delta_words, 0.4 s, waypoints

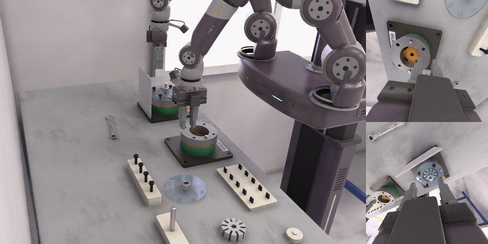R -63 474 1333, 0 100 0, -8 0 100, 56. L 46 564 1041, 0 100 0, -92 0 -38, 24. Base. Camera 1527, 3 47 88, 100 -6 0

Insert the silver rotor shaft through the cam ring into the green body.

R left 1 near 1 L left 14 up 17 near 161 tipaway 0 B500500500
